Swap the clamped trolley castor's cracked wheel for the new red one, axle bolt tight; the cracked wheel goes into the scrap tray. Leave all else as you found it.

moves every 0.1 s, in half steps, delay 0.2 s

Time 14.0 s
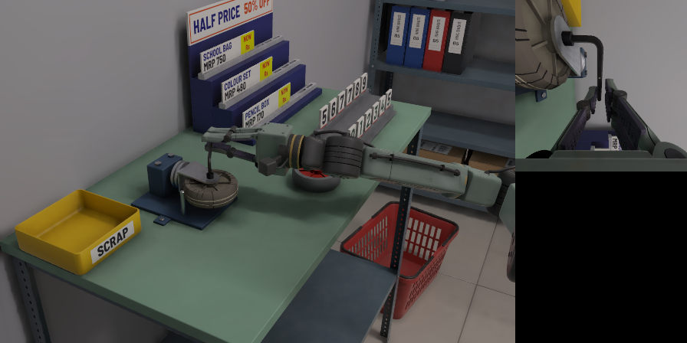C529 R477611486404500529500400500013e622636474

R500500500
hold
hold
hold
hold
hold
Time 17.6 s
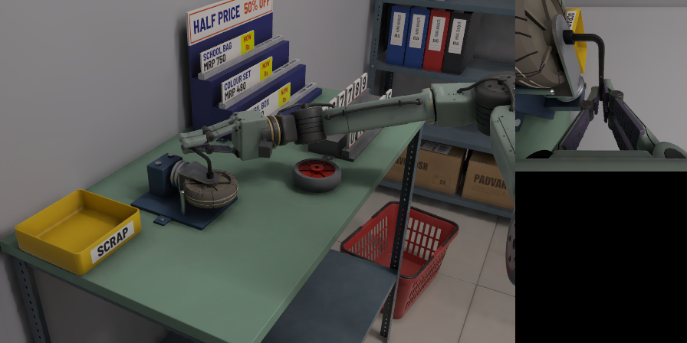C529 R465611483406500466500400500005e608591481

R507500503499512498500
R507498503
R503494501496504498500
R500490500
R500488500
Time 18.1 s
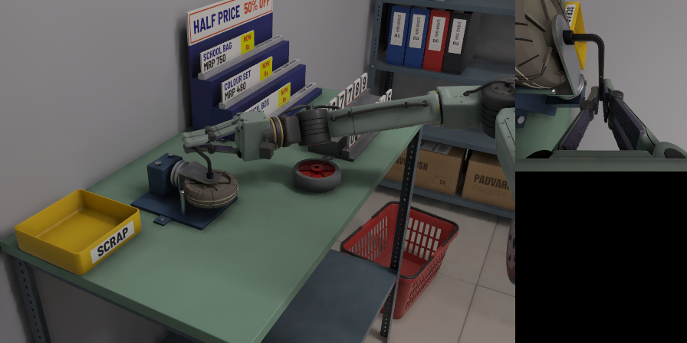C529 R466611483404500471500400500005e611592481

R500488500
R500490500
hold
R500498500
hold
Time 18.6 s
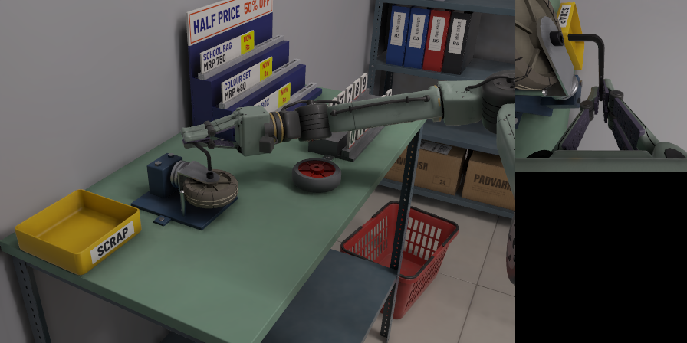C529 R466608483404501471499400502005e611590481

hold
Re501512502
Re502522503
Re507526503
R500494500
R501488502503498501500
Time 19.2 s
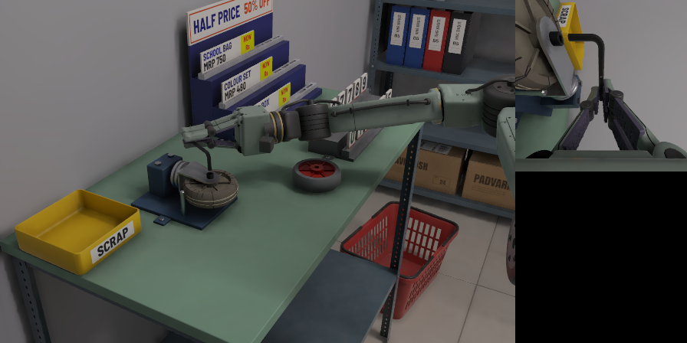C529 R466608483404501471499400502005e612592481

R502478503513498499500
R505472509533496496500e493434488
R508470514555494494500e488412481
R512478519576488493500
R514486522587484493500e488426477
